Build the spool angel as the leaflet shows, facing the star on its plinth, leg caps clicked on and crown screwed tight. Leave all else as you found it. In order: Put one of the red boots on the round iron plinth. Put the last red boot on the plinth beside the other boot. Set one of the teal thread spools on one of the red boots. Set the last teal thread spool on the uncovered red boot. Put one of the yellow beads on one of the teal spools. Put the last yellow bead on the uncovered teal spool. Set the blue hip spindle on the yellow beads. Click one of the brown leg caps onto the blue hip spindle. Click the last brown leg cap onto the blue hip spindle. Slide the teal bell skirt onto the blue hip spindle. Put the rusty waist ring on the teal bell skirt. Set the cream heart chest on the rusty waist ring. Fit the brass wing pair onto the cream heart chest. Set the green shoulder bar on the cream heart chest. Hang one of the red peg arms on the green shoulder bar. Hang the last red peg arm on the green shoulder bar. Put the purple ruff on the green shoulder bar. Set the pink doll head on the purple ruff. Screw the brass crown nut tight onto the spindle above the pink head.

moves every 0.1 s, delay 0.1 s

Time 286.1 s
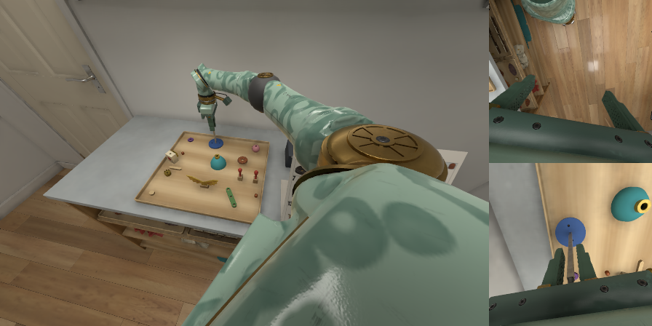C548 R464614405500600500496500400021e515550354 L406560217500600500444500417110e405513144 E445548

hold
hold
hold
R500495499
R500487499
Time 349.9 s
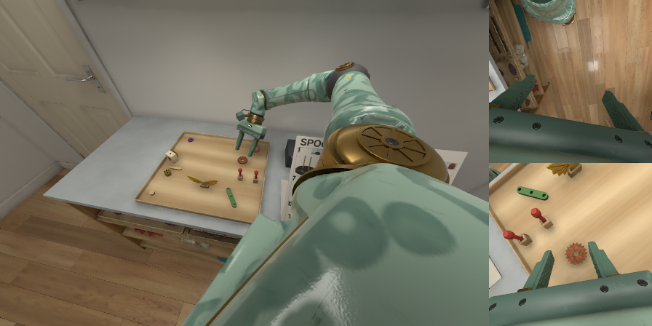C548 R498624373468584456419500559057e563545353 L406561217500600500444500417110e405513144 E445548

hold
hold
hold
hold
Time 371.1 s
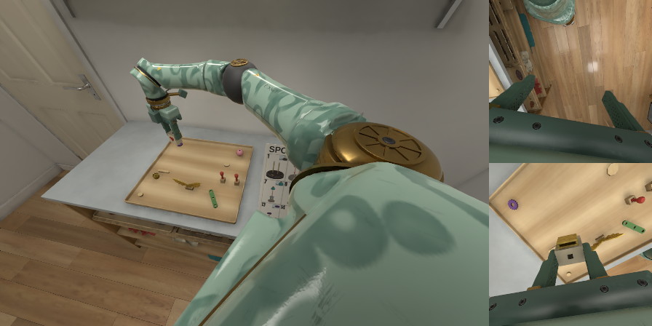C548 R432602375500600500585500447039e499542350 L403560220500600500444500417110e401514147 E445548

hold
hold
hold
hold
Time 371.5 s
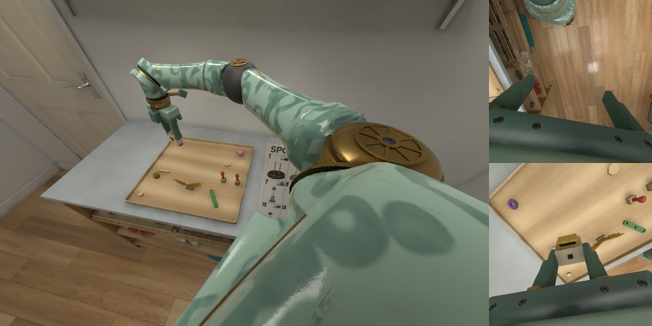C548 R432602375500600500584500447039e500542349 L403560220500600500444500417110e403514147 E445548

hold
R502499500
R513496501
R527492502
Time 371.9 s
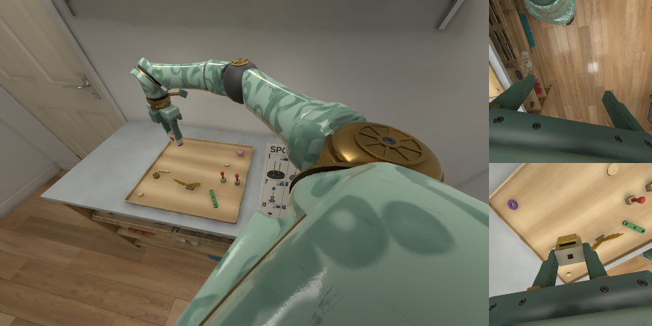C548 R433602375500600500585500447039e501541350 L403560220500600500444500417110e403514147 E445548

R543488503500499500500
R554485504
R561483505499499500500
R564483505499499500500
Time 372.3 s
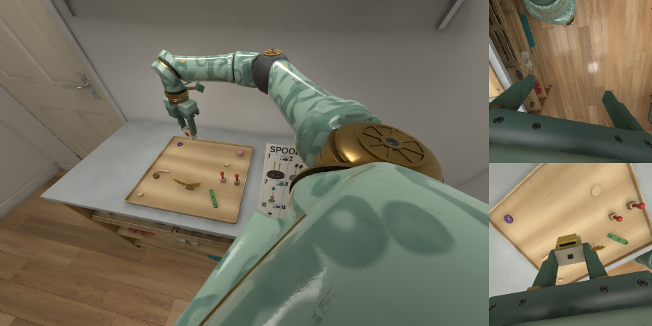C548 R451597377500600501585501447039e518539356 L403560220500600500444500417110e403514147 E445548

R564483505499498499500
R565483505
R565483505500499499500
R565484505500499499500
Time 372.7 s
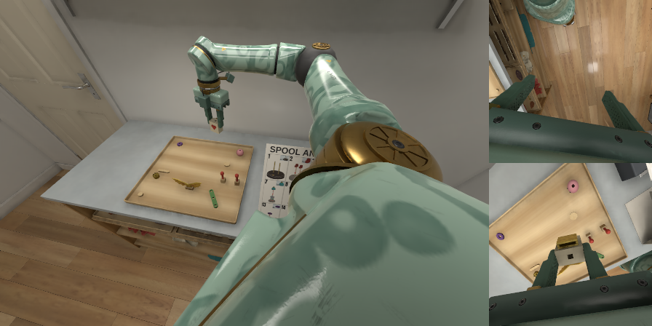C548 R477590379500600501586501449039e544536358 L403560220500600500444501417110e403514147 E445548

R565485505
R564486505499499499500
R565487506500498500500
R566488506
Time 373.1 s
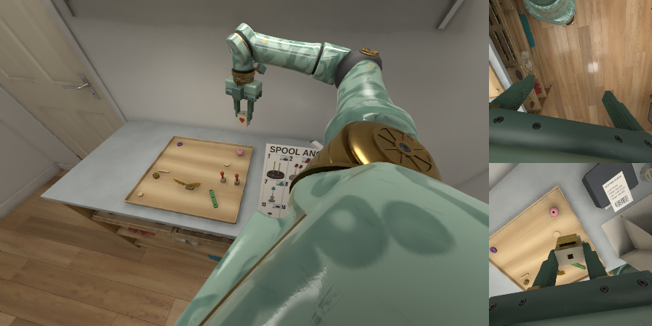C548 R503584382500600501587501450039e567537352 L403560220500600500444500417110e403514147 E445548

R566490506500499499500
R566492507
R565494507500499499500
R566496507500498499500e529508473
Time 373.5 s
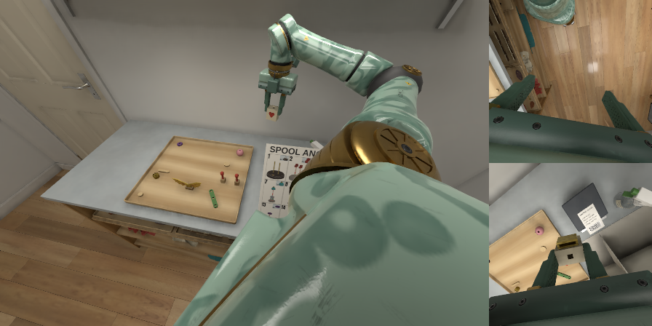C548 R530581385499600501588501452039e585542342 L403560220500600500444500417110e403514147 E445548

R567498507e528504473
R567498507e525495473 Le501498500
R567497507500499499500e522488474
R566495506500498499500e518491476
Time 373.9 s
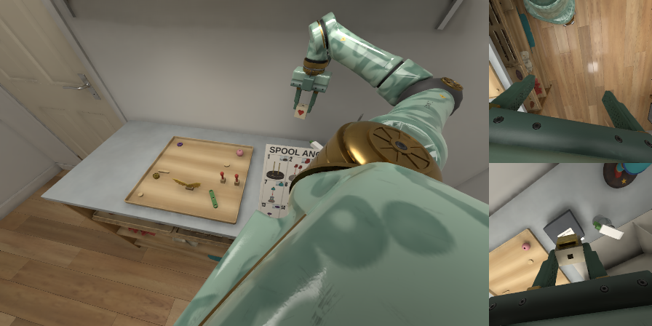C548 R557580388500600501588501453039e596544331 L403561220500600500444500417110e403513147 E445548

R566493504
R566492503
R567491501500499500500
R565491499
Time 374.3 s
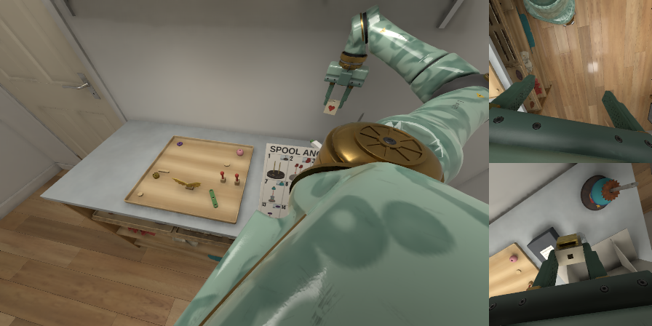C548 R584577390500600501589501455039e603539322 L403560220500600500444500417110e403513147 E445548

R561493496501499499500e506493490
R553496495
R540499495
R527499496
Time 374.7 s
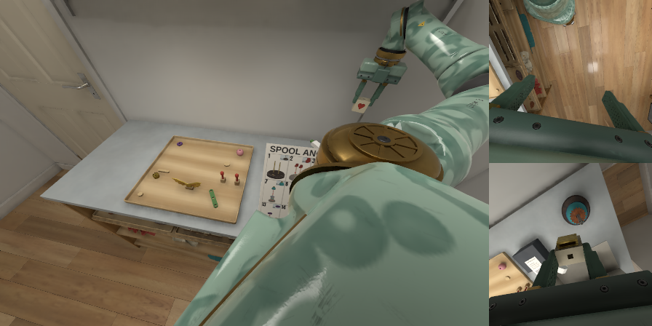C548 R608575388500600502590501456039e606535317 L403560219500600500444500417110e403513147 E445548

R514499498
hold
R500500500
hold
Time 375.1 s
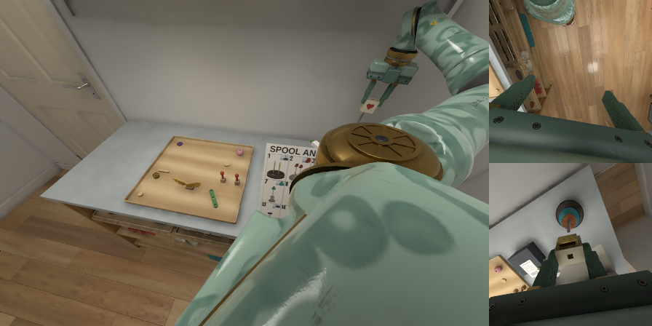C548 R613575388500600502590500456039e606534316 L403560219500600500444500417110e403513147 E445548

hold
R501501501
R501502503
R502503504
R502503504
